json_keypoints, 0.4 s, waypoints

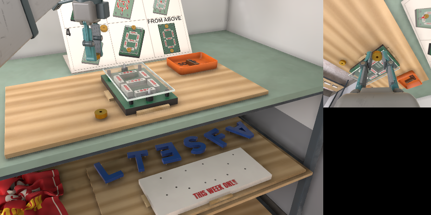R 508 674 101, 0 0 -100, 62 78 0, 26. Base. Camera 359 -74 347, 36 80 -48, 91 -42 -1
{"arm": {"points": [508.7, 674.1, 221.0, 494.2, 656.1, 101.0, 522.5, 691.9, 100.9]}, "base": [0.0, 0.0, 0.000]}

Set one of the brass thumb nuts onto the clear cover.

{"arm": {"points": [569.3, 674.3, 222.3, 575.7, 657.0, 102.4, 562.3, 690.5, 102.2]}, "base": [-0.2, 0.0, 0.000]}
